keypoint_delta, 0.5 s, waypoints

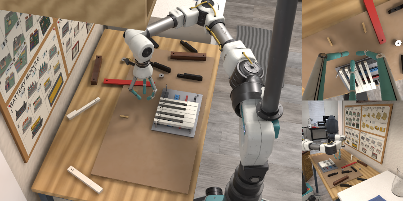R -47 1424 1216, 1 100 -1, 90 0 44, 28, tips 0 -21 199, 18 10 199, -18 10 200. Base. Camera 1513, -1 77 64, 100 1 0

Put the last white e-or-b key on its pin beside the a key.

R384500495494500534502500471t500500501i500500500m500500500 B500500500
